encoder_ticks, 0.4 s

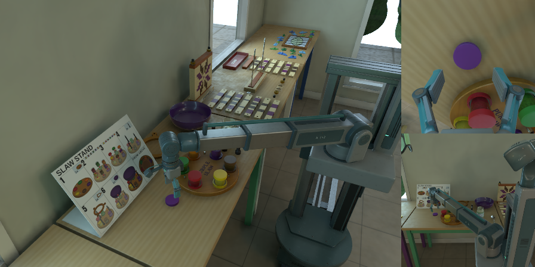R joints 49 96 170 169 0 -96 -12, 574 -597 71, 0 0 -100, -60 -80 0, 76. Torso joints 530. Base. Camera 1331 -120 971, -74 -35 -58, -43 91 0
2603,3136,170,169,2049,958,1912,76,530,0,0,2048

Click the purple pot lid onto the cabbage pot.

2601,3127,172,171,2049,968,1903,76,530,0,0,2048
